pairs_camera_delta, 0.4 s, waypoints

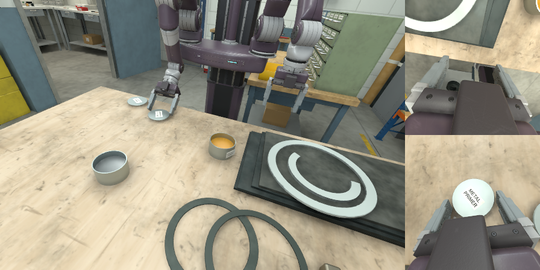R -184 -111 817, -27 94 -22, -96 -23 17, 94. L 276 -108 661, -8 80 60, -93 -27 23, 94. Camera 434, 8 -80 -59

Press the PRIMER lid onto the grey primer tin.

R: position x=-5 y=+11 z=-16 rotation rx=+0.2 ry=+0.0 rz=+0.0 | L: position x=+0 y=+0 z=+0
